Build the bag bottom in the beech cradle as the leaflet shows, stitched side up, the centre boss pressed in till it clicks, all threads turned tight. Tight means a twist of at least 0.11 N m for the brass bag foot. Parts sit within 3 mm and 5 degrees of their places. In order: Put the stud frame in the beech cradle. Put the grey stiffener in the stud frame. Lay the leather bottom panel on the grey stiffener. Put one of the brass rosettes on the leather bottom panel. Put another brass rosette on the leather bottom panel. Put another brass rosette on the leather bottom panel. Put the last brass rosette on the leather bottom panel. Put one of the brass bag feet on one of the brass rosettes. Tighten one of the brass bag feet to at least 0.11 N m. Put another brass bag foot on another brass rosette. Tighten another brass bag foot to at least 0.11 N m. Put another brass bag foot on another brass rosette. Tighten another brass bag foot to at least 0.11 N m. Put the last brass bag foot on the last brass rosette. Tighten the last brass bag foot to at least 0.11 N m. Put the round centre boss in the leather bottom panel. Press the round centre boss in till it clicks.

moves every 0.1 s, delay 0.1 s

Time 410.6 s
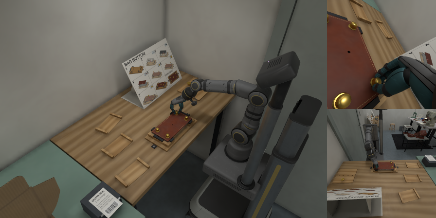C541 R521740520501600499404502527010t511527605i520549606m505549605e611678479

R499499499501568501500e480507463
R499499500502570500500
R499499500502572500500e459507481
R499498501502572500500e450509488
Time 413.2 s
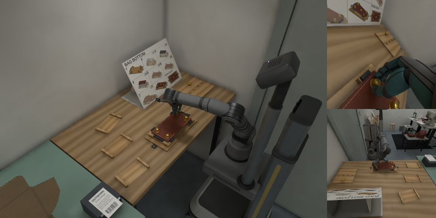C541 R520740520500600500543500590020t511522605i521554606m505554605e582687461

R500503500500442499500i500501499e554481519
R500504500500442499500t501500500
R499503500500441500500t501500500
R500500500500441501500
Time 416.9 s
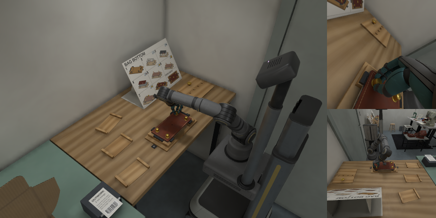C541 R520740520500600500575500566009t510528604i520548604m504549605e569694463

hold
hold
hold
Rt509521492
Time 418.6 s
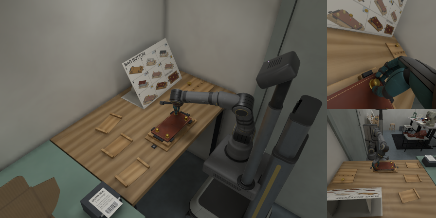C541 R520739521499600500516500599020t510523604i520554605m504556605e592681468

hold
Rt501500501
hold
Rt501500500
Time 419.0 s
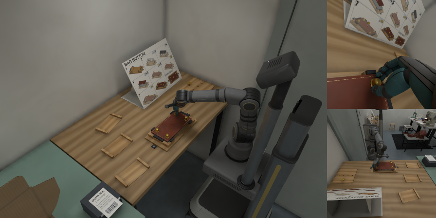C541 R520740520501600500493500600020t512523604i520555605m505556605e598679473

Rt500503500i500498500m500498500
R501499500500501501500t500506500i500495500m500495500
R501499500500502501500t500505500i500495500m500495500e499501494
R501499500500504500500t500501500i500495500m500495500
R501500500500505500500i500495500m500495500
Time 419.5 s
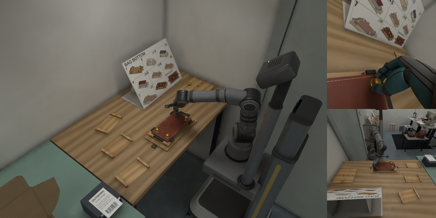C541 R520740520500600500494500600013t513526605i520551606m505552605e598679472

R500500501499508500500t500505499i499498499m500498499
R500499500499513500500t501515495i499495497m500495497
R500499500500524500500t502523491i498491496m499492495
R500498501500535500500t503524490i498489496m499490495
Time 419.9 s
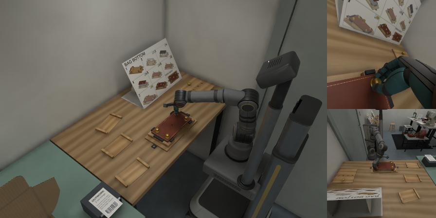C541 R520740520500600499505501600010t512527604i520550605m506550605e596679471

R500500501500542500500m499489495
R500501501499545500500
R500501501499545500500t508522492
R500500501499545500500m499488494
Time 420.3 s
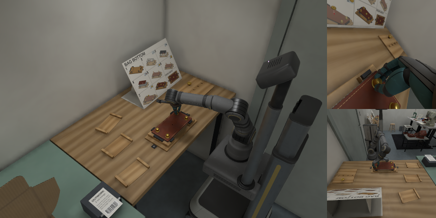C541 R520740520499600500549500587008t507529604i520547605m505551605e583686463

R501500500499545499500e457526507
R501500500499543499500t512521492i498492497
R501500500500532500500
R500499501500518500500t513520491i497489495m501490495
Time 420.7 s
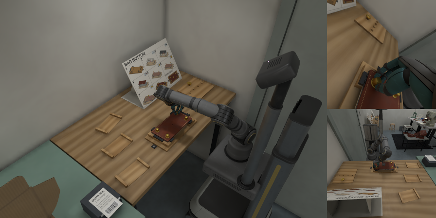C541 R520740520500600500585500553006t506531603i521549605m504549604e568694463

hold
hold
Rt514519492
Rt515519492i495486494
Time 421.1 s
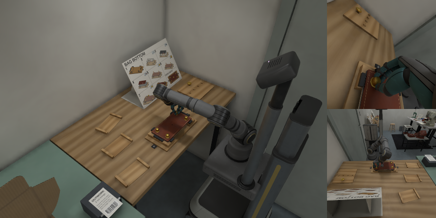C541 R520741520500600500590500544006t507531603i522550605m506549604e565697465

R500500501500500500500
hold
hold
Rt514520491m499497499
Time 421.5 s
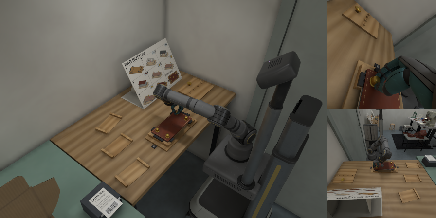C541 R521741519501600500590500544004t509531603i519551605m506544602e565697465

Rt512519492
Rt506509497i499492498m500499500
Rt500499500i500499500m500501500
Ri500501500m501502500
Rt501498500m501502500
Rt501498500i499502499m501503500
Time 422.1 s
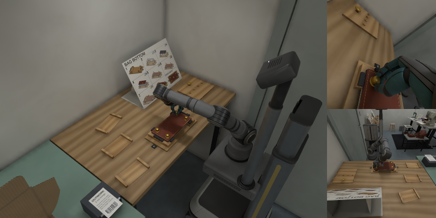C541 R520741519501600500590500544007t508530603i519553606m505545603e564697465

Rt501496500i499503499m500504500
Rt502489500i500509499m500513501
Rt503485501i501514500m500522502
Rt503486501i501511500m500525501
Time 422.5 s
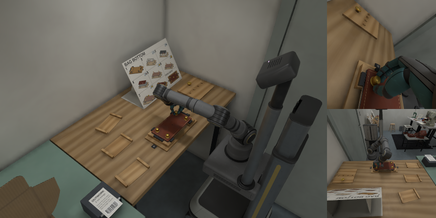C541 R520741520500600500590500543021t510523603i519559605m506553603e564697465

Rm500512501
Ri501501500m500502501
hold
hold
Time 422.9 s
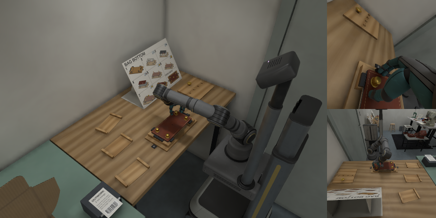C541 R520741520500600500590500544044t512512604i520568605m506569605e564697465

hold
R501495501
R501488502
R501483506500498501500
R503482512500495501500
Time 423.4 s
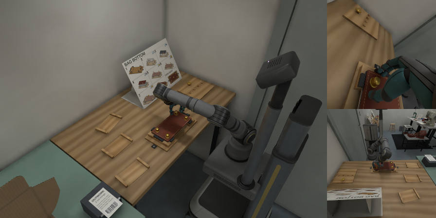C541 R520740520500600500590500544044t512511604i520568605m506568605e565697465

R506485521500490500500
R509489531500484500500
R512494538500480500500
R513498543500477500500e516484509
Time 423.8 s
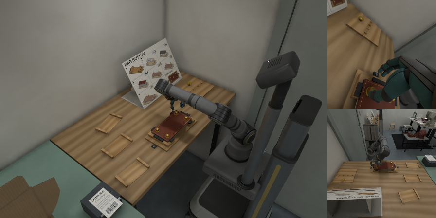C541 R522734525500600500585500552044t512511604i520568605m506568605e566695467

R514500544500476500500
R514501546500475500500
R514501545500475500500
R514501546501475500500
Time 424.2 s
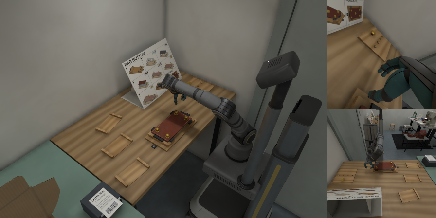C541 R526734539500600499569501573044t512511604i520568605m506568605e571690470

R514501546501476500500
R514501546501476500500e518487518
R514502546501476501500
R514502546501475501500
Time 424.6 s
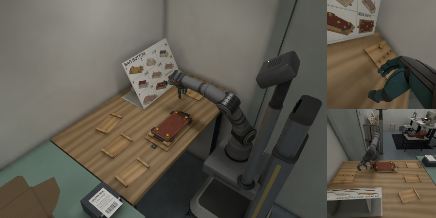C541 R530734554500600499546500589044t512511604i520568605m506568605e576686475

R513501546501475501500
R513501546501475500500
R514501546500475500500
R514502546500476500500
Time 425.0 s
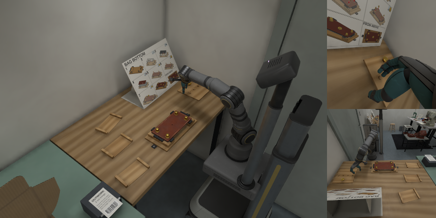C541 R535735569500600499520500598044t512511604i520568605m506568605e581683482

R514502546500476501500
R513503545501476501500
R514505545501475501500e498505528
R514507545501475501500e494508530
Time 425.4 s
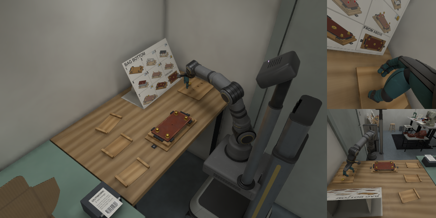C541 R539736583501600499493501600044t512511604i520568605m506568605e582682490

R513508544501476501500e491511532
R512510542501478501500e487515532
R510509535500481501500e481519527
R507508526500486501500e479519520
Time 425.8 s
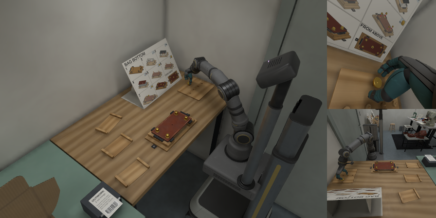C541 R543738597501600499466501594044t512511604i520567605m506568605e580686500

R504504516501491501500e483514512
hold
hold
hold
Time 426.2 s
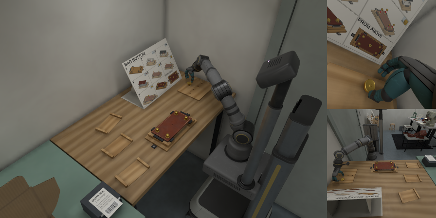C541 R545740604500600499455501589044t512511604i520567605m506568605e574691505

hold
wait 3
R499500499
hold
hold
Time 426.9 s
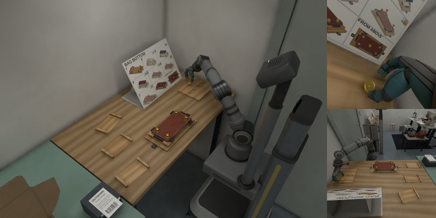C541 R545740604500600500454500589044t512511604i520568605m506568605e574691505

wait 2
R501503500
R501507499500499500500e496503499
R501512499e493505498
R501516499e490507498
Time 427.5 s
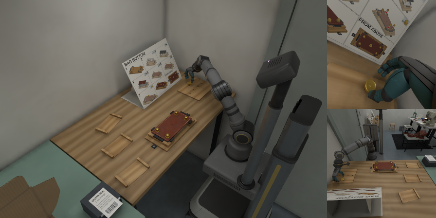C541 R545741604500600500454500589044t512511604i520568605m506568605e573691505

R501515499e490506499
R501512499e492505499
R500507500
hold
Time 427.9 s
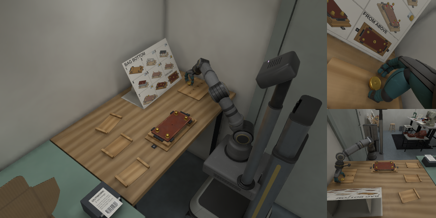C541 R545746603500600500454500589044t512511604i520567605m506568605e570693504

hold
hold
Rt500504500i500497500m500497500
Rt500506500i500495500m500495500
Ri500495500m500495500
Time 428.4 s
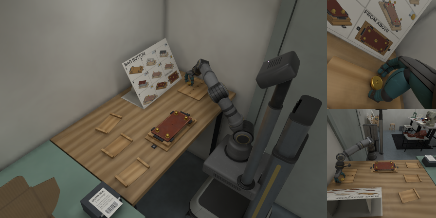C541 R545747603500600500454500589041t512513604i520566605m506567605e570693504

Rt500504500i500495500m500495500
Rt500504500i500495500m500495500
Rt500504500i500495500m500495500
Rt500504500i500495500m500495500
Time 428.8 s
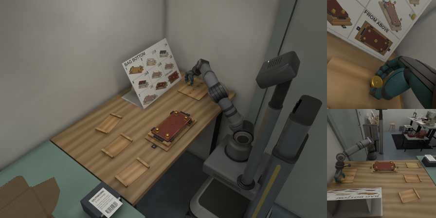C541 R545747603500600500454500589030t512518604i520560605m506560605e570693504

Rt500499500i500495500m500495500
Ri500497500m500495500
Rt501504499i499499499m500499499
Rt501511498i499499499m500499499
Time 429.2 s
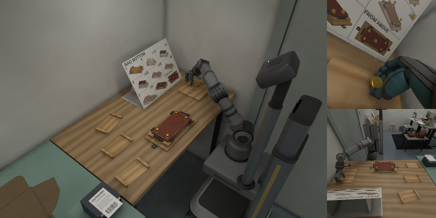C541 R545747603500600500454500589027t512517605i520556605m506556606e570693504

Ri499498499
Rm499497499
Ri500496500
hold
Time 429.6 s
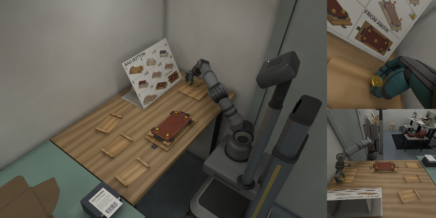C541 R545747603500600500454500589025t513520604i520557605m505557605e570693504

hold
hold
hold
Re491506499
R500501500e483513499
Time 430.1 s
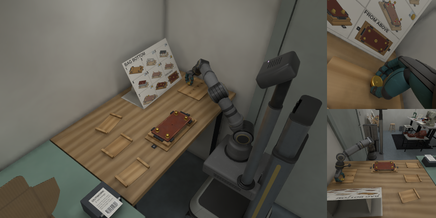C541 R545747603500600500454500589025t513520604i520557606m505557605e570693504

R500501500e477519498
Re475523499
R500498500e477523500
R500494500
